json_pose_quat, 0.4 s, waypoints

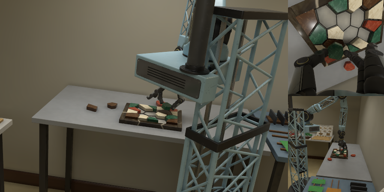R 448 -276 84, 18 5 -98, 93 31 19, 47, tips 0 -36 176, 30 102 174, 0 34 178, -30 95 176. Base. Camera -647 968 681, 68 -66 -33, -67 -74 11
{"arm": {"position": [0.448, -0.276, 0.084], "rotation": [0.060, 0.584, 0.806, 0.074], "gripper": 0.047, "thumb": [0.000, -0.036, 0.176], "index": [0.030, 0.102, 0.174], "middle": [0.000, 0.034, 0.178], "ring": [-0.030, 0.095, 0.176]}, "base": [0.000, 0.000, 0.000]}

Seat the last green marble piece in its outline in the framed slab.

{"arm": {"position": [0.489, -0.167, 0.077], "rotation": [0.071, 0.582, 0.805, 0.089], "gripper": 0.032, "thumb": [0.000, -0.028, 0.174], "index": [0.030, 0.108, 0.170], "middle": [0.000, 0.022, 0.175]}}
